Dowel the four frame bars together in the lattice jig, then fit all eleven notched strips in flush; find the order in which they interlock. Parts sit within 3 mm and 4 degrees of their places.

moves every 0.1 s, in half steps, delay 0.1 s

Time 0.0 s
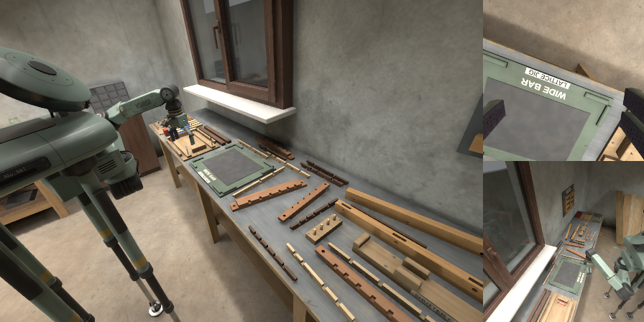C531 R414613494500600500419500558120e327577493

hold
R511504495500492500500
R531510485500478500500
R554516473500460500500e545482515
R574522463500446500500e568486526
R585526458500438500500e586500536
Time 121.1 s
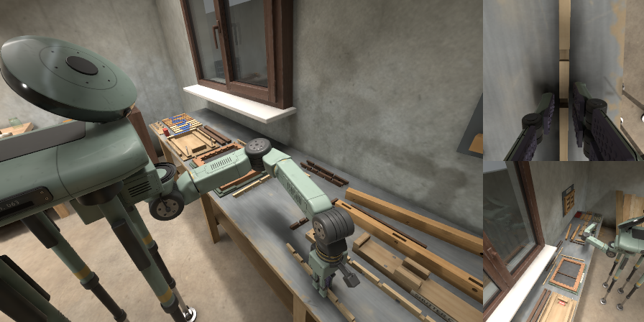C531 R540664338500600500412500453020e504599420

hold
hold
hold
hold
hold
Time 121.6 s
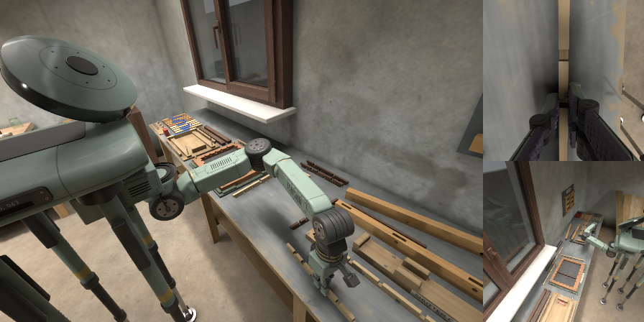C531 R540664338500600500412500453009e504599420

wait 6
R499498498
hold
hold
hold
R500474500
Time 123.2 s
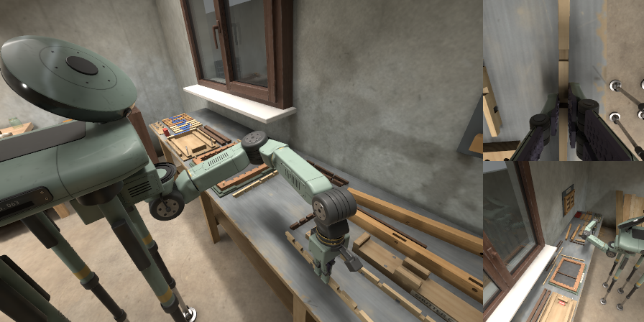C531 R539644340501600500412500453009e500589424

R459484608501498502500
R457496616
R454502619501498502500e432512602
R455502616
R456502618501498502500
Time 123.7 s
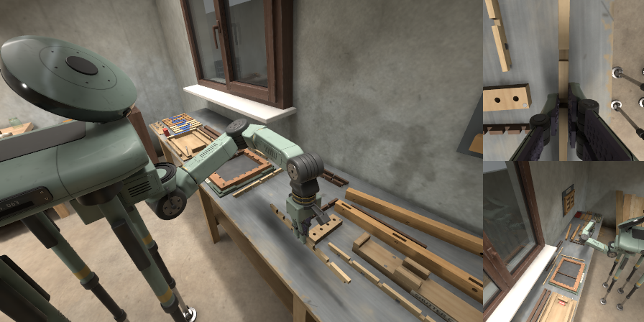C531 R528640369501600500412501452009e483589451

R456502618
R457502619501498502500
R456502618501498502500
R454502619501498502500
R456502618501498502500e386510552
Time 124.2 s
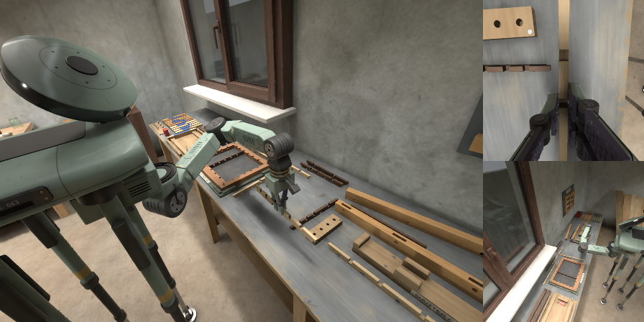C531 R516640401501600500413501451009e456594471

R456502618e381494539
R456500615500498500500e386502529
R456500618e392518523
R456502618501498502500e390494510
R456500615e397486501
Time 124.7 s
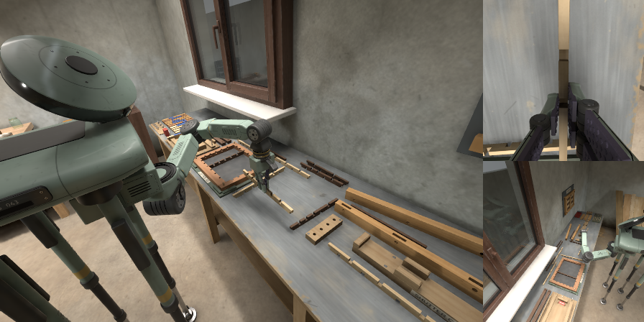C531 R504640432501600499414500449009e425595479

R456498618503498501500e407504499
R457502616500498500500e417508495
R459502615500498500500e423486487
R456500615503498501500e434486485
R457498616503498501500
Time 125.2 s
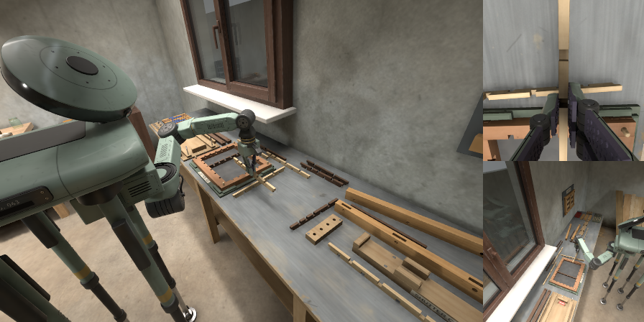C531 R492640464500600499415500448009e402593477

R456500618500498500500
R457500616502498499500
R456500615503498501500e474500493
R456500618503498501500e481478488
R459500615502498499500e490482492
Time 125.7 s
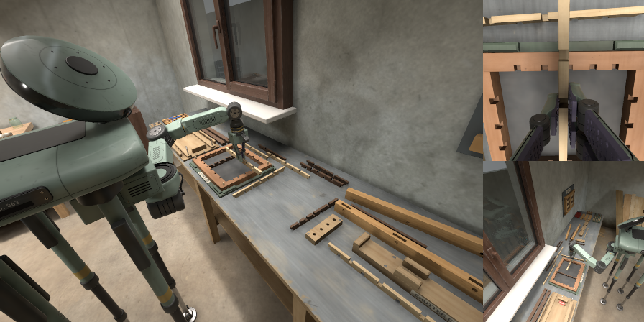C531 R480640496500600499416500446009e393594474

R460504613
R464526601503498501500
R471548582503498501500
R485556547
R496550517
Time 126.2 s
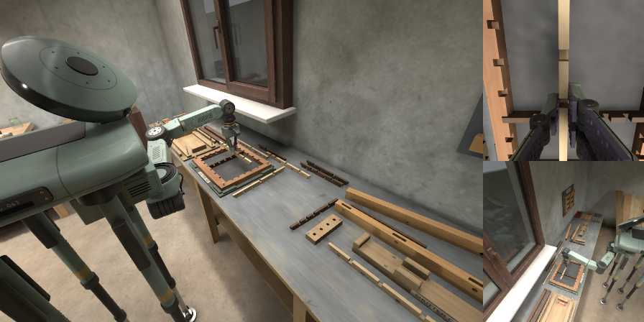C531 R470647522501600500416500445009e393599475

R503530501
hold
hold
hold
R502502499
R502506499
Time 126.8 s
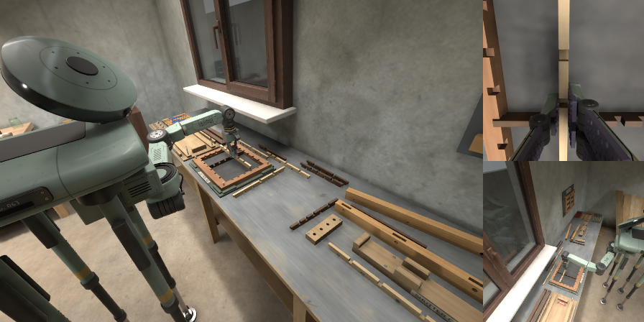C531 R470652522501600500416501445009e393601476

R500508500
R500510500
R500512500
R500512500
R500512500
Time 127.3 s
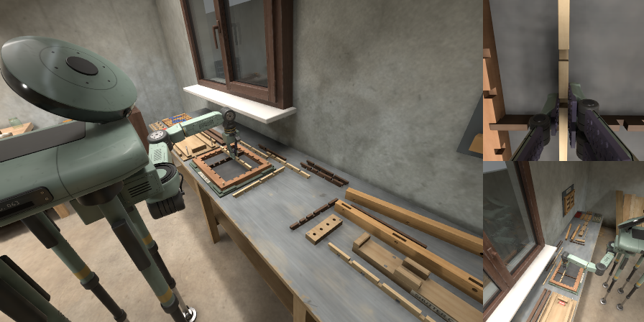C531 R470655522501600501416501445009e393602476

R499514498
R502510499
R503504501
R506504501497500499500
R501502502
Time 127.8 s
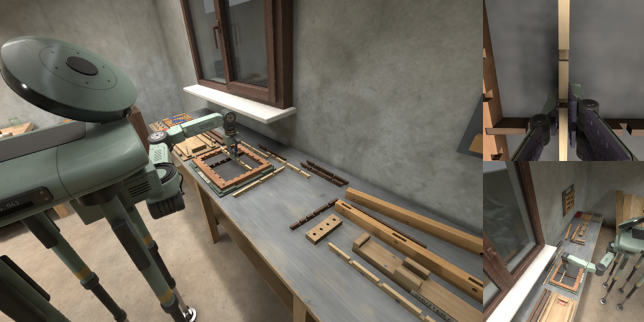C531 R471657523500600500417500445009e393603476

R498502501
R496502498
R495502496
R498502497
R501502497
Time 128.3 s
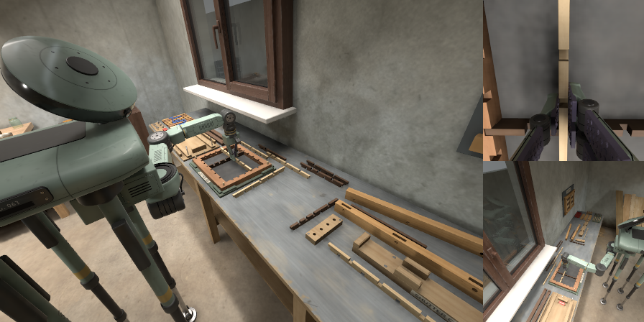C531 R470657522501600500416501445009e392603476

R502504499
R502506499
R500512500
R500516500
R500518500
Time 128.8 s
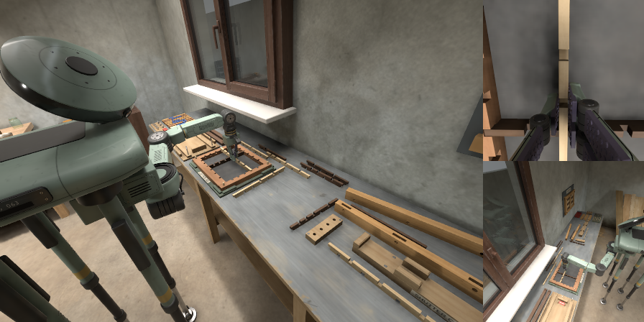C531 R470658522500600501416501445009e393603476

R502520499
R502518499
R502516499
R500514500
hold
hold
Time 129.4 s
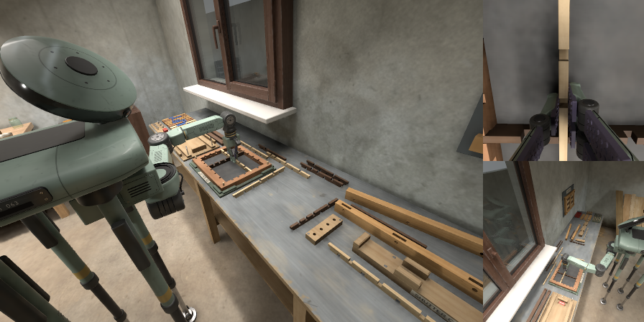C531 R470660522501600499417500445009e392605476

R502508499501500502510
R502504499500500500509
R502502499
hold
hold
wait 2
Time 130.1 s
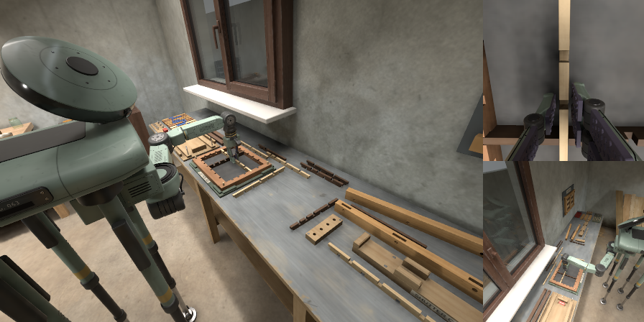C531 R470661522501600499416501445018e392605476

hold
R498476501
R500448500500500500503
R510422486500494500500
R525414468500488500500
R543444440500478500500
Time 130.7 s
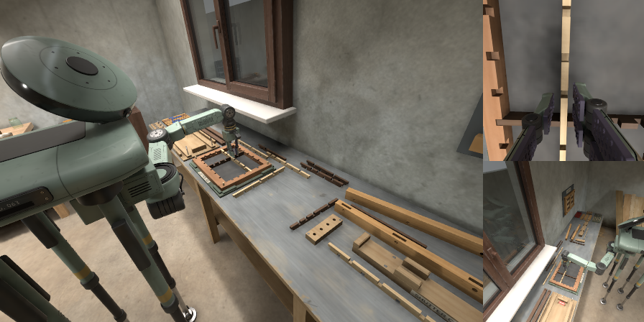C531 R473646519501600500419501441021e394597475

R559478418500468500500
R571496406498464501500
R573500402498462501500
R569502407500462500500
R570502404500462500500
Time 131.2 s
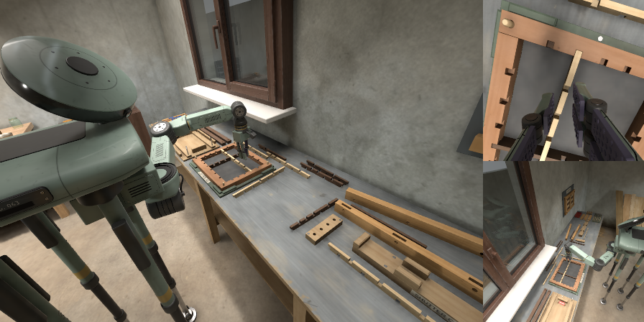C531 R491643495501600500442501418021e402591476

R568500405500464500500
R568500405497464499500
R571500406497464499500
R571500406500464500500
R569500407500464500500e577494499
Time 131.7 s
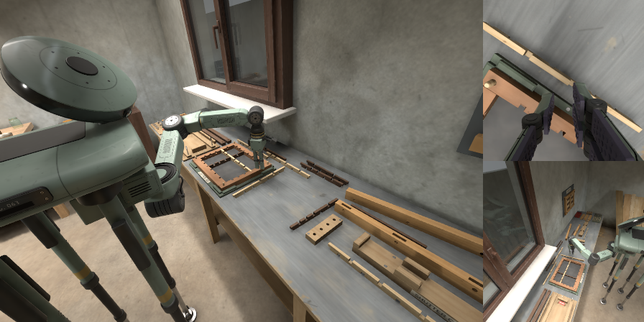C531 R510643469500600501473501404021e419585476

R570500404499462498500e581512501
R570502404499462498500e586506493
R571500403500462500500
R571498406500462500500e592494478
R571500406499462498500e595514478
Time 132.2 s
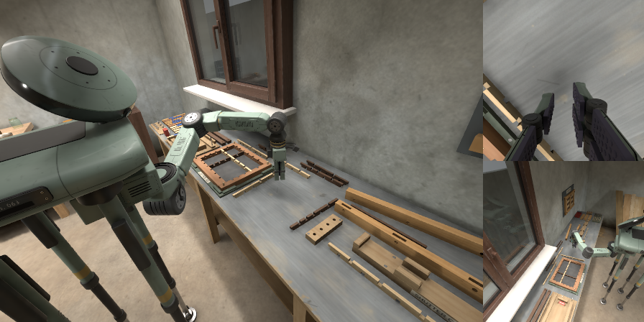C531 R529643443500600501507501400021e443585473

R569502407499464498500e593514472
R570500404499464498500
R570500404500464500500
R567504408500464500500
R559526418499468498500
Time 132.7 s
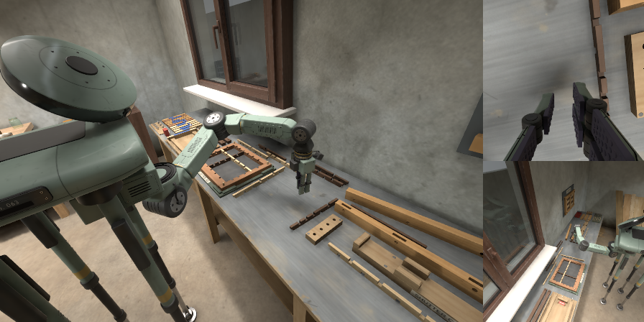C531 R547644418499600501540501408021e469585461

R547548435499474498500
R526554467499486498500
R508546490
R500526500
hold
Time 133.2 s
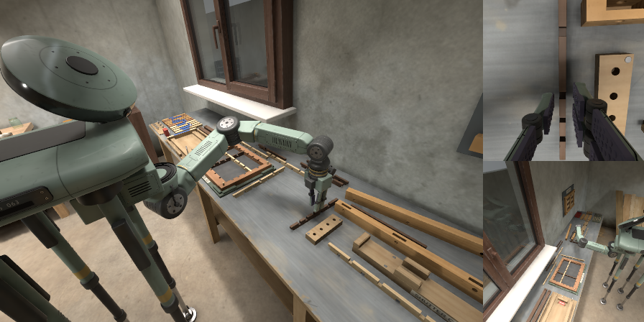C531 R554655409500600500551500414021e477589456

hold
R498500501
R498502501
R501516502
R501530502500498500500
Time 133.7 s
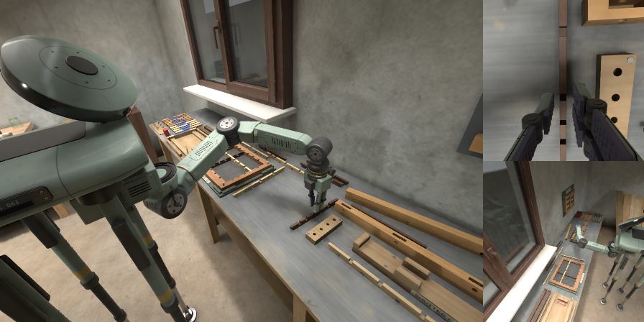C531 R554656409500600500551500414021e477590457

R500536500
R498534501
R500524500
R500516500
R500508500
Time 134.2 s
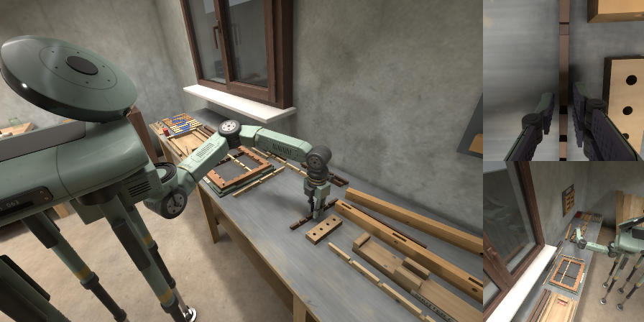C531 R554664409500600500551500414021e478593457

hold
hold
R501500502500500500479
hold
R500500500
hold
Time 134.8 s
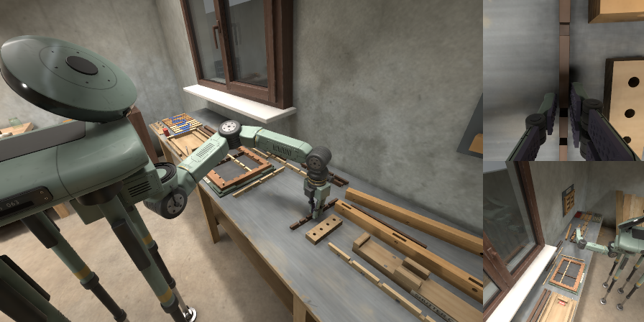C531 R554664409500600500551500414009e478594457

hold
hold
hold
hold
hold
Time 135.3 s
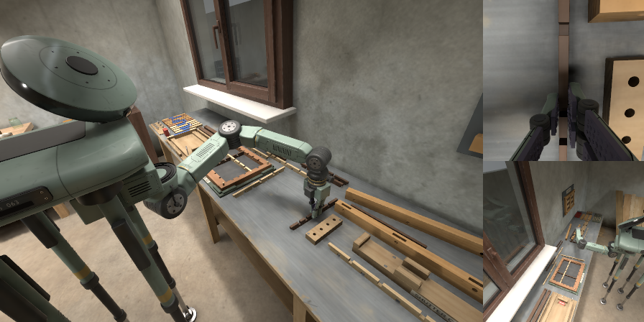C531 R554664409500600500551500414009e478594457

hold
R500472500
R500442500
R498410504
R490396511
R465416538
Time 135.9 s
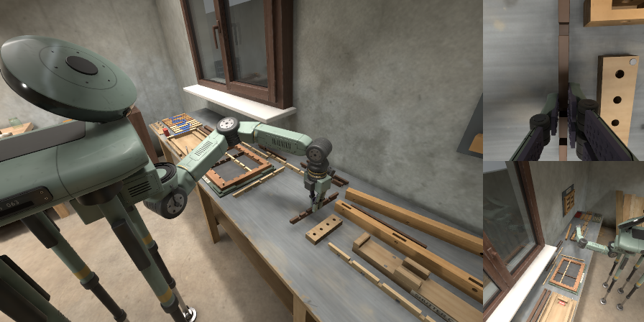C531 R554650410501600500551500414009e475585456

R440450570e435504550
R426480589e418528565
R422496594499498503500
R421502592
R421502592501498502500
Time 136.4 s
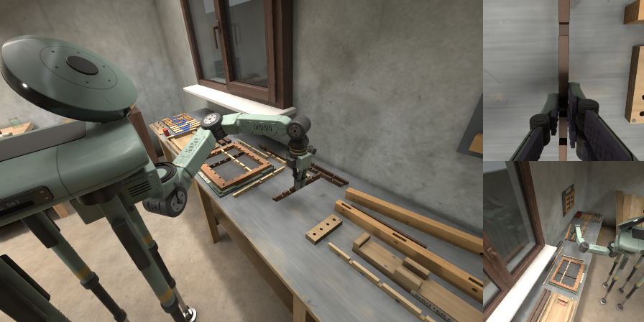C531 R536640430500600500552500415009e452587471

R420502595
R419502596
R421500592
R420500595501498502500
R422500594e403500504
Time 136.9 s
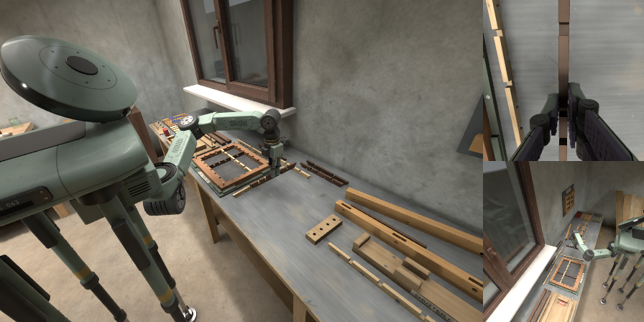C531 R515640455500600500553500415009e425589477

R420502595
R421500592
R420500595500498500500
R420500595
R420500595501498502500
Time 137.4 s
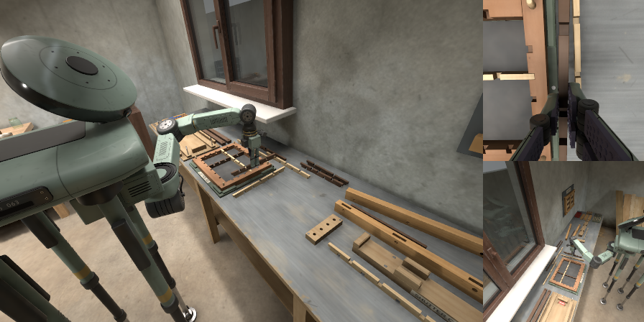C531 R493640480501600500554500416009e402592476

R419500593
R424504590501498502500
R431526581
R448548563
R470558538
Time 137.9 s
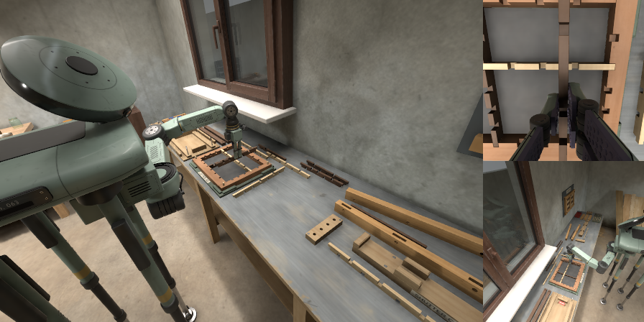C531 R473644504500600500555500416009e389597473

R490548511
R500528500
hold
hold
hold
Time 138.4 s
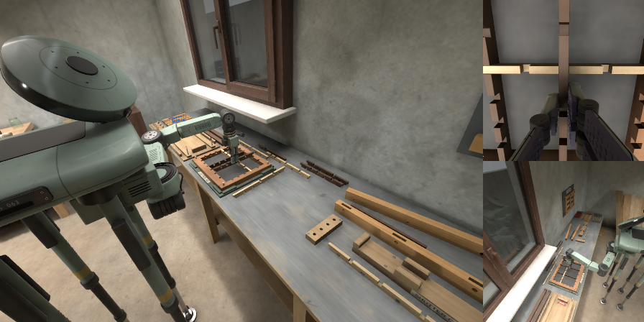C531 R471652507500600500555501416009e387600474

R501502497
R501506497
R501510497501500502500
R502512499
R502512499
R500510500
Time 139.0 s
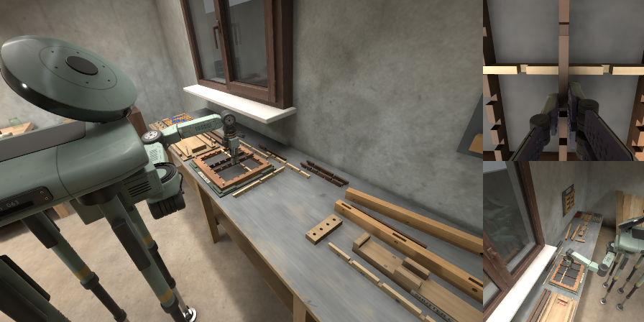C531 R471655507499600501555501416009e388601474

R500510500
R500512500
R500512500
R499508503
R498504504
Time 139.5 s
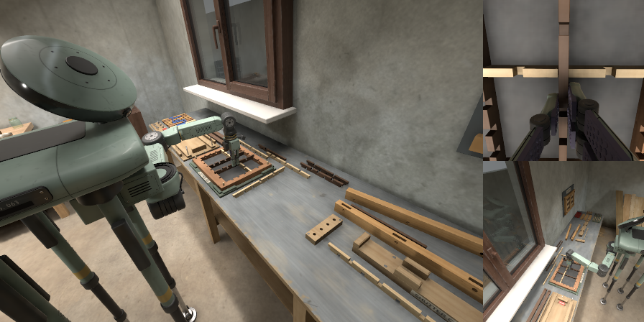C531 R471657507499600501555501416009e387602474

R497502502
R499502498
R500502496
R502502496
R503502498
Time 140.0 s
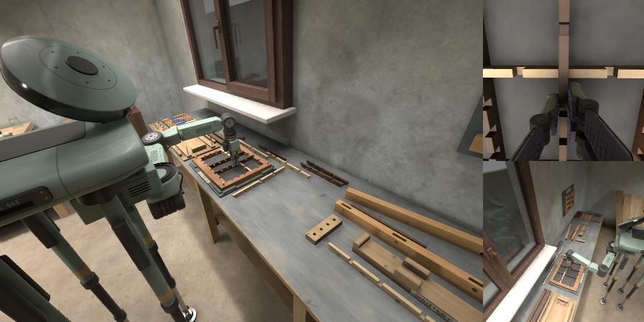C531 R471657507499600502555502416009e387602474

R504504500
R502506499
R500508500
R500512500
R500512500
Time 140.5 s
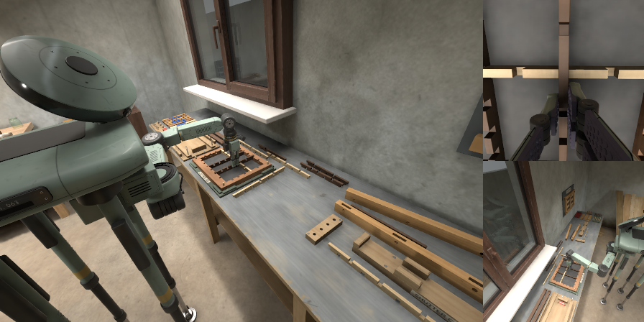C531 R471658507499600501555502416009e387603474

R502512499
R502514499
R500514500
R500516500
hold
